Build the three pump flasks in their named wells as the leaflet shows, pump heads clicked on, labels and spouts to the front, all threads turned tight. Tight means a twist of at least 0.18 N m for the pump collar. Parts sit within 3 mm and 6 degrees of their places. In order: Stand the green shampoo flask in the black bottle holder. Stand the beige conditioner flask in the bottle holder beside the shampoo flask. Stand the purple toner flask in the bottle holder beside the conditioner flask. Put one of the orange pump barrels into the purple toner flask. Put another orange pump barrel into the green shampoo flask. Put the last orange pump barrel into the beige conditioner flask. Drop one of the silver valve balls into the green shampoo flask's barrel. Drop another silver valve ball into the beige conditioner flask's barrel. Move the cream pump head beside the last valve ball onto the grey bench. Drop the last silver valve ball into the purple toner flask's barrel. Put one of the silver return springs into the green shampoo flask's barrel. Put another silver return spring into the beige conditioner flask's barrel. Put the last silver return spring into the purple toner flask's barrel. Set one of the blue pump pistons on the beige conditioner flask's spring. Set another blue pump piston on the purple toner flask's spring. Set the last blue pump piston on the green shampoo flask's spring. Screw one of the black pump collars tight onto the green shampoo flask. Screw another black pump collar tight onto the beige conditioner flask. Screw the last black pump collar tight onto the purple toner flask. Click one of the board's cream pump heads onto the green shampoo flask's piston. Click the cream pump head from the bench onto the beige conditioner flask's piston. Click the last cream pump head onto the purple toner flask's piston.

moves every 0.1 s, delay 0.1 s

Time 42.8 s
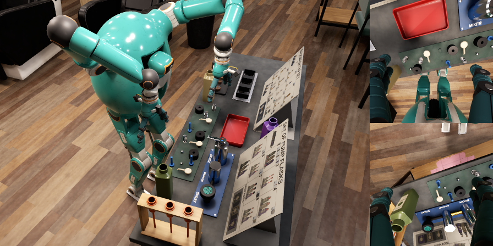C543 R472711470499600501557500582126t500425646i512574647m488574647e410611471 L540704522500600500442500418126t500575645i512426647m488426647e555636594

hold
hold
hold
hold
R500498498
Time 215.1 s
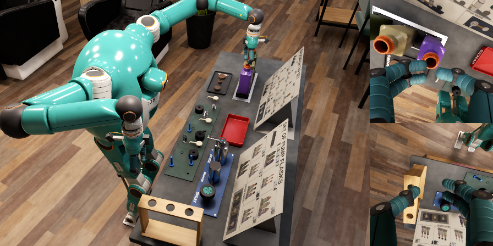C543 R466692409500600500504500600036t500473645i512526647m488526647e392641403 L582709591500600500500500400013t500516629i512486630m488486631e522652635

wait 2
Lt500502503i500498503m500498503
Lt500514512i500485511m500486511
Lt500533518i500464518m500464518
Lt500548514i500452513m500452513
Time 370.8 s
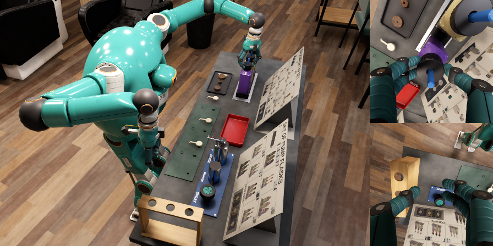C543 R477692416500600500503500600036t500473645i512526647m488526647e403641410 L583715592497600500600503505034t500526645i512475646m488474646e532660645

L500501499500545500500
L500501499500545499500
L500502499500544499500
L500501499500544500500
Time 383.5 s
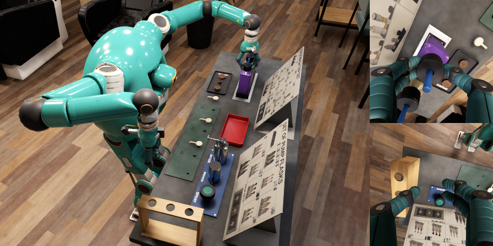C543 R477692416500600500503500600036t500473645i512526647m488526647e403641410 L582717591504600500401504484035t500527645i512474647m488475646e530665647

Lt500487496i500511497m500510497
Lt500496499i500503499m500503499
Lt500501500i500499500m500499500
Lt500502500i500498500m500498500
L500501500500501501500t500503500i500497500m500497500
Lt500504500i500495500m500495500
Lt500506500i500493500m500493500
Li500495499m500495500
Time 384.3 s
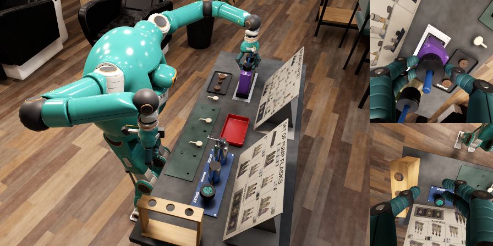C543 R477692416500600500503500600036t500473645i512526647m488526647e403641410 L582717591503600500401503485042t500530645i512471647m488471646e530665647

hold
hold
hold
hold
L500489500i500501500
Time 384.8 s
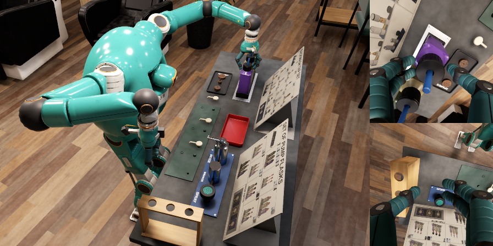C543 R477692416500600500503500600036t500473645i512526647m488526647e403641410 L582717591503600500401503485051t500534645i512466646m488467646e530665647

L500477499
L500466499
L499461499
L497465496500499500500
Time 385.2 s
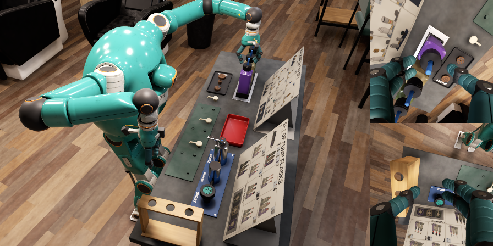C543 R477692416500600500503500600036t500473645i512526647m488526647e403641410 L582703591504600500401504485051t500534645i512467646m488467646e531660646

L493475492500498500500
L487489486500498500500
L483501480500497500500
L478514473500496500500
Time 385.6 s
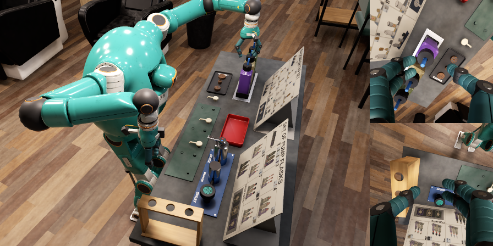C543 R477692416500600500503500600036t500473645i512526647m488526647e403641410 L577697585504600500402504481051t500534645i512467646m488467646e532658644

L473522468500496500500
L471526467500496501500
L470527466500495501500
L470527465500495500500
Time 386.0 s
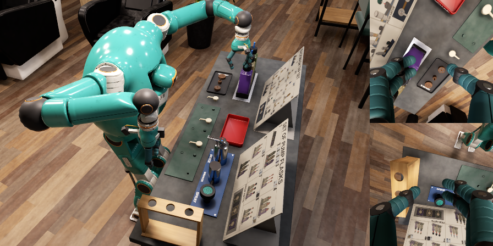C543 R477692416500600500503500600036t500473645i512526647m488526647e403641410 L564708570504600501403504475051t500534645i512467646m488467646e537664639

L470526465500495500500
L470526466500495501500
L470527466500496501500
L470527465500496500500e513517469
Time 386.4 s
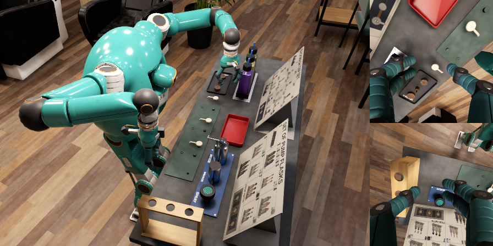C543 R477692416500600500503500600036t500473645i512526647m488526647e403641410 L551720555504600501405504468051t500534645i512467646m488467646e543672628

L470527465500495500500e511517467
L470526465500495500500
L471527467500495500500
L475529471500496500500
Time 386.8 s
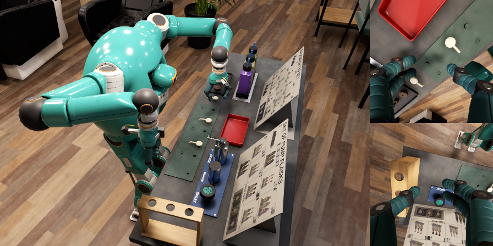C543 R477692416500600500503500600036t500473645i512526647m488526647e403641410 L538732539504600502408504461051t500534645i512467646m488467646e547680612

L480530477499496500500
L488527487
L495521495
L498511499500500500500
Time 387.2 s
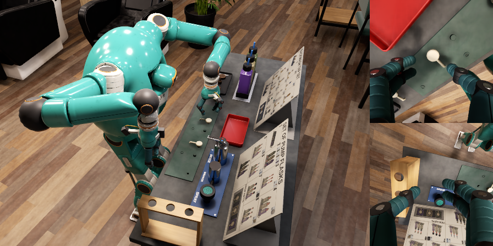C543 R477692416500600500503500600036t500473645i512526647m488526647e403641410 L533744532504600502410504457051t500535645i512467646m488467646e547688604

L499504500
hold
hold
L500507500t500496500i500503500m500504500
L500515501i500504500m500505500
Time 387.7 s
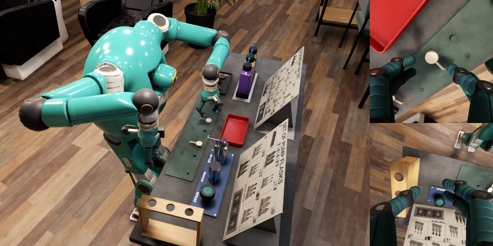C543 R477692416500600500503500600036t500473645i512526647m488526647e403641410 L533745532504600502410504457050t500534645i512467646m488467646e546690604

L500520501t500496500i500504500
L499522501i500501500m500501500
L499519500t500493499i500505499m500505499
L500513500t500499500i500501500m500501500
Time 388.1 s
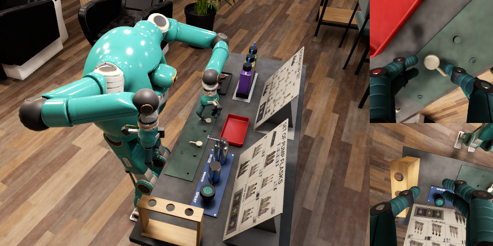C543 R477692416500600500503500600036t500473645i512526647m488526647e403641410 L532754533503600502410504457042t500530645i512470646m488471646e545694605

L500507500t500494499i500505499m500505499
Lt500502501i500500501m500499501
hold
hold
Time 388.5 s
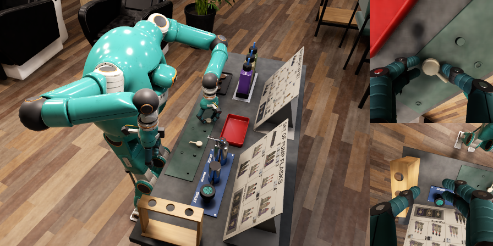C543 R477692416500600500503500600036t500473645i512526647m488526647e403641410 L532757533503600502410504457039t500529645i512472647m488473647e544695605

Lt500496500i500503500m500504500
Li500505500m500505500
Lt500495500i500505500m500505500
Lt500495500i500505500m500505500
Lt500495500i500505500m500505500
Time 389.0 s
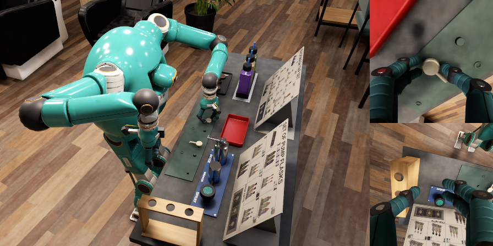C543 R477692416500600500503500600036t500473645i512526647m488526647e403641410 L532756533503600502410504457028t500523645i512477647m488478647e544695605

Lt500495500i500505500m500505500
Lt500500501i500505500m500506500
Lt500497499i500502499m500503499
L500500500t500490496i500506497m500507497
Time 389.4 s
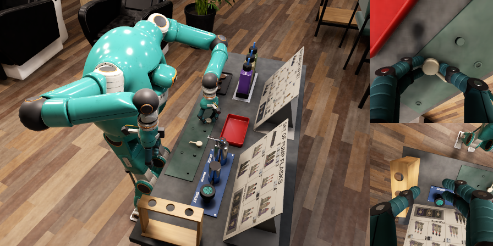C543 R477692416500600500503500600036t500473645i512526647m488526647e403641410 L532756533504600502410504457023t500522646i512481647m488481647e545695605

Lt500482493i500510496m500511496
Lt500482492i500512496m500512495
Lt500483493m500513495
Li500513496
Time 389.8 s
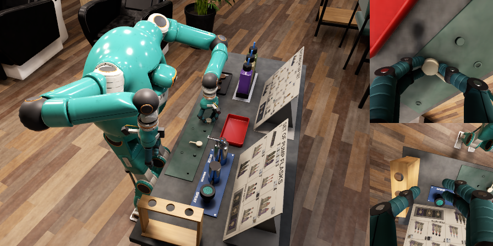C543 R477692416500600500503500600036t500473645i512526647m488526647e403641410 L532756533503600502410504457020t500519645i512481646m488482646e545695605

hold
hold
L501489501
L503477502
L509467507
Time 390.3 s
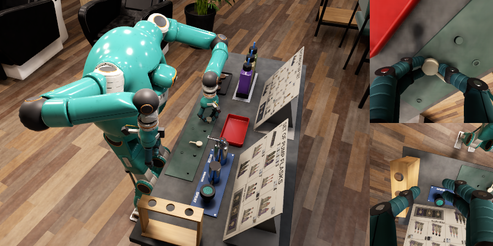C543 R477692416500600500503500600036t500473645i512526647m488526647e403641410 L533751533504600502410504457020t500519645i512481646m488482646e545692605

L515462514
L521460520
L525462524
L528464526
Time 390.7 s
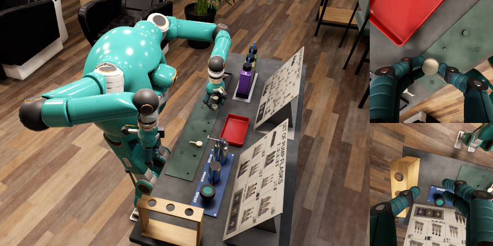C543 R477692416500600500503500600036t500473645i512526647m488526647e403641410 L541734541504600502410504457020t500519645i512481646m488482646e546681615

L529465527
L529467528
L530467528
L530467528500499500500
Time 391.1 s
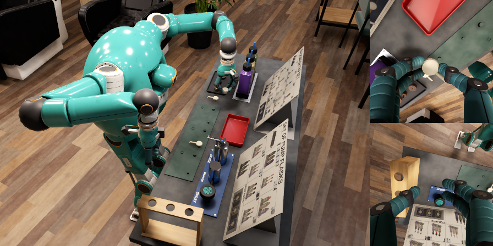C543 R477692416500600500503500600036t500473645i512526647m488526647e403641410 L554719554504600502410504457020t500519645i512481646m488482646e543670627

L530468528
L530469530
L530470532
L528473534
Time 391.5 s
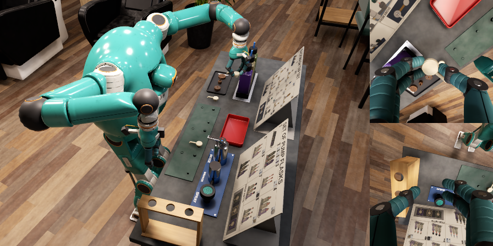C543 R477692416500600500503500600036t500473645i512526647m488526647e403641410 L567705567503600501410503457020t500519645i512481646m488482646e539662635

L527476538
L526479541
L524483544
L522488546
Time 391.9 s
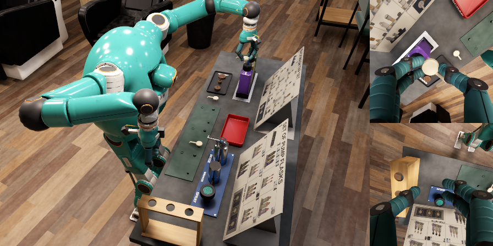C543 R477692416500600500503500600036t500473645i512526647m488526647e403641410 L577696583503600501410503457020t500519645i512481646m488482646e535658640

L520492547
L518496549
L517498550
L516499551
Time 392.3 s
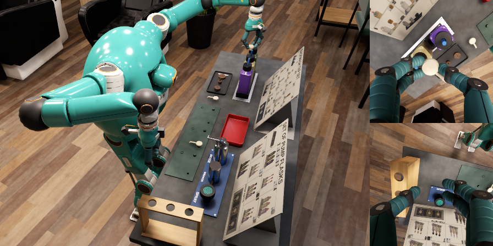C543 R477692416500600500503500600036t500473645i512526647m488526647e403641410 L585693604503600501410503457020t500519645i512481646m488482646e528656648

L515499550
L514499547
L513500542
L511500533
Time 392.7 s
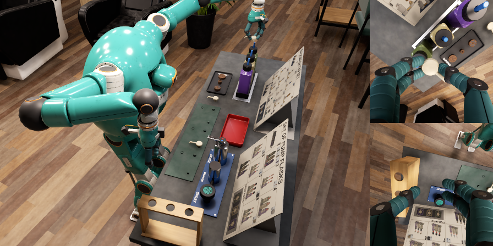C543 R477692416500600500503500600036t500473645i512526647m488526647e403641410 L592693628503600501410503457020t500519645i512481646m488482646e523654653

L507500523
L503500511
L501500503
L500500500501499500500
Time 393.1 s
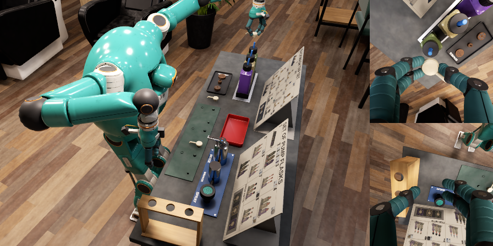C543 R477692416500600500503500600036t500473645i512526647m488526647e403641410 L594693634503600501410503457020t500519645i512481646m488482646e523654653

hold
hold
L503506497500502499500
L504513495500503499500
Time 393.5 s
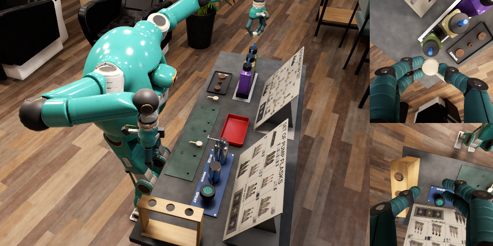C543 R477692416500600500503500600036t500473645i512526647m488526647e403641410 L595694634504600502410504457020t500519645i512481646m488482646e523655653

L503515497500502500500
L502512498500501500500
L501506499
L500502500
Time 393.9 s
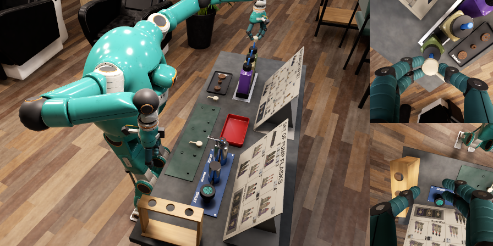C543 R477692416500600500503500600036t500473645i512526647m488526647e403641410 L596699633504600502409504459020t500519645i512481646m488482646e524656653

hold
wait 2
L500502500
L500504500
L500505500
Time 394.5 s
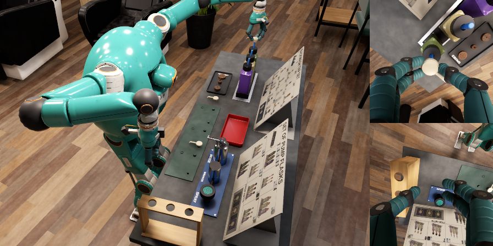C543 R477692416500600500503500600036t500473645i512526647m488526647e403641410 L596700633504600502409504459020t500519645i512481646m488482646e524657653

L500505500
L500505500
L500505500
L500506500
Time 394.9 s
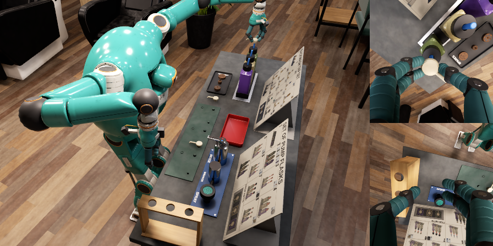C543 R477692416500600500503500600036t500473645i512526647m488526647e403641410 L596701633504600502409504459020t500519645i512481646m488482646e523657653

L500508500
L500508500
L500508501
L501510501
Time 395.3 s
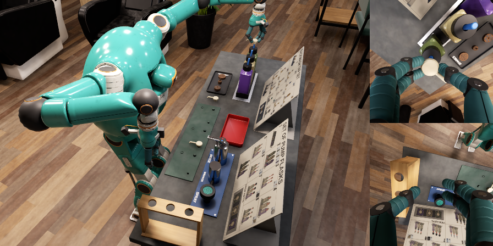C543 R477692416500600500503500600036t500473645i512526647m488526647e403641410 L596702633504600502409505459020t500519645i512481646m488482646e523658653

L501511501
hold
L500507500
L499504500
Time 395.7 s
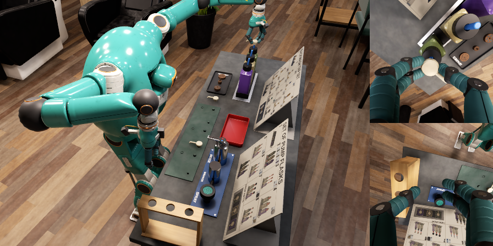C543 R477692416500600500503500600036t500473645i512526647m488526647e403641410 L596704633504600502409505459020t500519644i512481646m488482646e523658654

L500502501
L500500501
L500499500
L500499500
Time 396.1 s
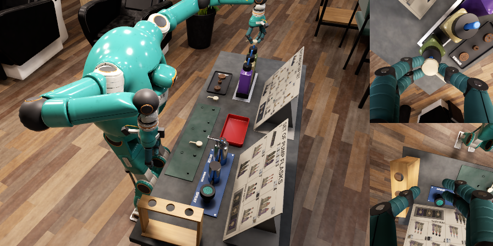C543 R477692416500600500503500600036t500473645i512526647m488526647e403641410 L596703633504600502409504459020t500519645i512481646m488482646e523658654

hold
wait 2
L500500500t500488496i500510497m500510497
Lt500496499i500504499m500503499
Lt500501500i500499500m500499500
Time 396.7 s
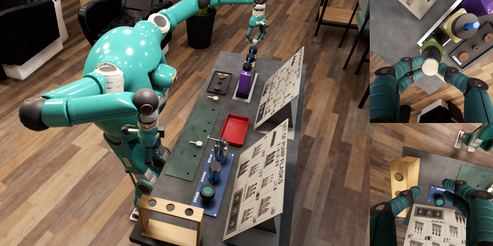C543 R477692416500600500503500600036t500473645i512526647m488526647e403641410 L596703633504600502409504459021t500519645i512481646m488481646e523658654

Lt500502500i500498500m500498500
Lt500503500i500497500m500497500
Lt500503500i500496500m500496500
Lt500506500i500493500m500493500
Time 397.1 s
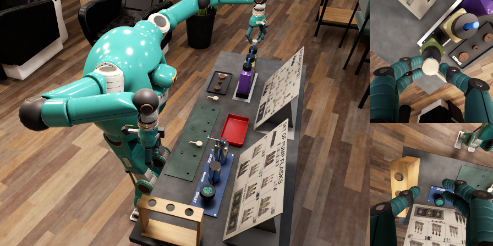C543 R477692416500600500503500600036t500473645i512526647m488526647e403641410 L596703633504600502409504459026t500522645i512479647m488479646e523658654

Lt500506500
hold
hold
L500498500
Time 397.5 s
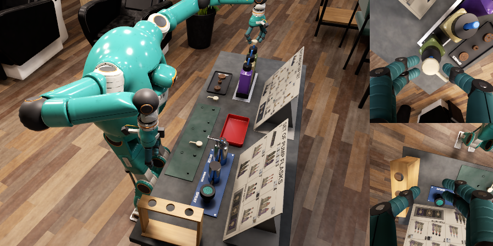C543 R477692416500600500503500600036t500473645i512526647m488526647e403641410 L596703633504600502409504459039t500528645i512472647m488473646e523658654

L500489500
L499480499
L494477496
L488479492
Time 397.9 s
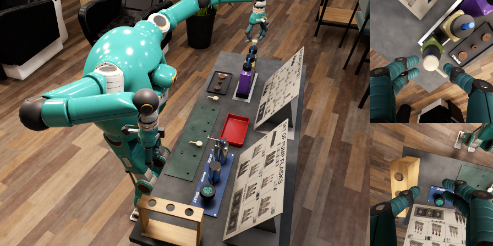C543 R477692416500600500503500600036t500473645i512526647m488526647e403641410 L595697633504600502409504459039t500529645i512472647m488472646e523655653

L480489486
L473500481
L468511478
L465519474
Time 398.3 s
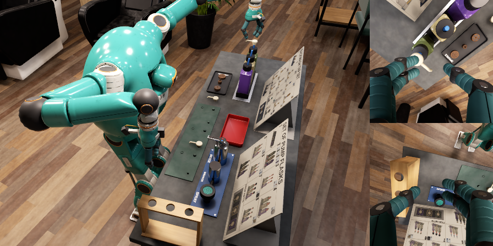C543 R477692416500600500503500600036t500473645i512526647m488526647e403641410 L585694626504600502409505459040t500529645i512472647m488472646e517653658

L464525472
L466528472e488495507
L469531472499499501500e493497504
L472533472
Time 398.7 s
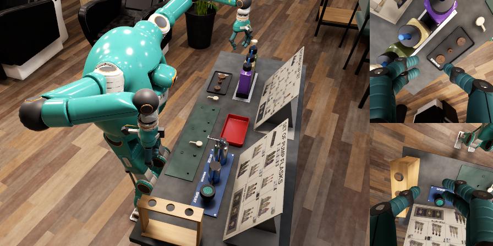C543 R477692416500600500503500600036t500473645i512526647m488526647e403641410 L572704615504600503409505459040t500529645i512472647m488472646e512651661

L474534471
L474535470
L475534470
L477534469
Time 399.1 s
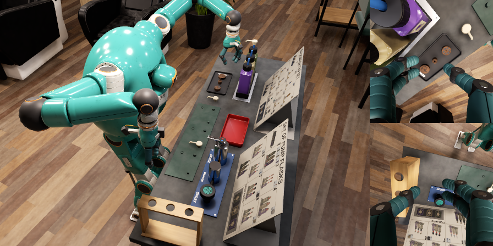C543 R477692416500600500503500600036t500473645i512526647m488526647e403641410 L558721600504600502409504458040t500529645i512472647m488472646e515656660

L478535467
L478534467
L480532470
L482530474
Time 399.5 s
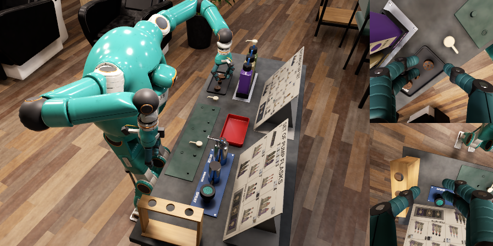C543 R477692416500600500503500600036t500473645i512526647m488526647e403641410 L549736586504600502409504458040t500529645i512472647m488472646e524669654

L486524480
L492517487499499500500
L496510494
hold
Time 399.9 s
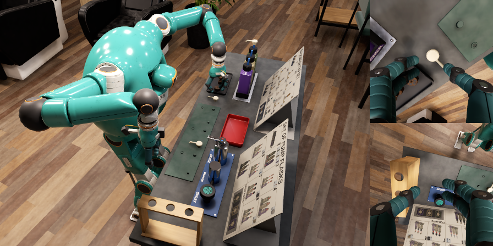C543 R477692416500600500503500600036t500473645i512526647m488526647e403641410 L544745578504600502410504457040t500529645i512472647m488472646e527676650

hold
hold
L500507501
L500515502
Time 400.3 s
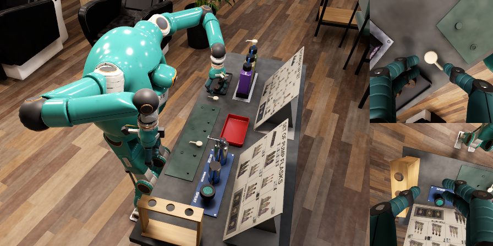C543 R477692416500600500503500600036t500473645i512526647m488526647e403641410 L544747578504600501410504457040t500529645i512472647m488472646e527677650

L501521502
L500523501500501501500
L500520500
L500514500
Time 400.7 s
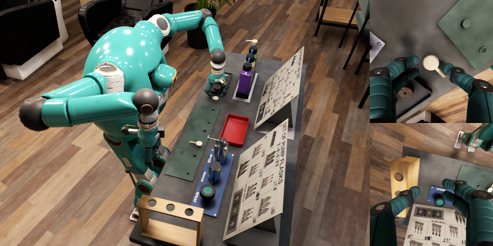C543 R477692416500600500503500600036t500473645i512526647m488526647e403641410 L544756579503600501409503458040t500529645i512472647m488472646e527682649

L500507500
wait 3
Lt500495500i500505500m500505500
hold
Li500505500
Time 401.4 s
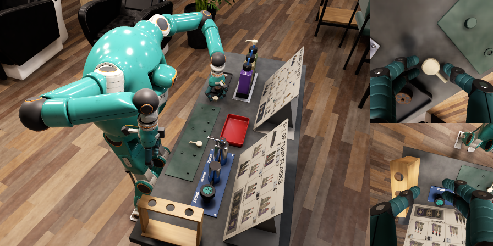C543 R477692416500600500503500600036t500473645i512526647m488526647e403641410 L544758579503600501409503458035t500527645i512474647m488474646e527683649

Lt500495500i500505500m500505500
Li500505500
Lt500496500i500505500m500505500
Lt500495500i500505500m500505500
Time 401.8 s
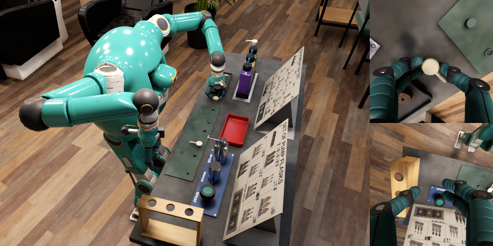C543 R477692416500600500503500600036t500473645i512526647m488526647e403641410 L544758579503600501409503458026t500522645i512479647m488479646e527683649

Lt500499500i500501500m500501500
Lt500494497i500505498m500504498
Lt500487495i500510497m500509497
Lt500482493i500513495m500513495
Lt500484494i500513495
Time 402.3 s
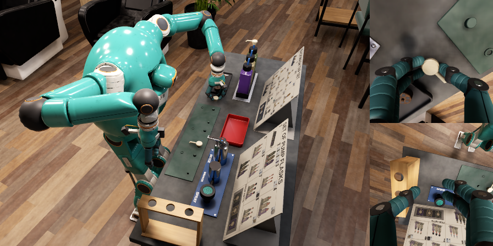C543 R477692416500600500503500600036t500473645i512526647m488526647e403641410 L544758579503600501409503458021t500520645i512481647m488481646e527683649

Lt500484494i500514495m500513496
hold
hold
L500489500
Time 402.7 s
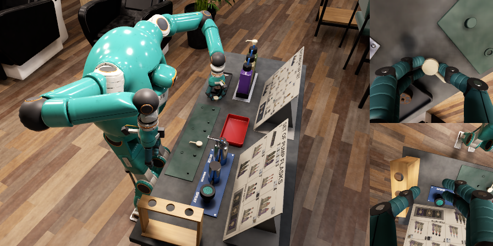C543 R477692416500600500503500600036t500473645i512526647m488526647e403641410 L544758579503600501409503458021t500519645i512481646m488482646e527683649

L500476500
L502463501e501475503
L505455504
L510450507500499500500
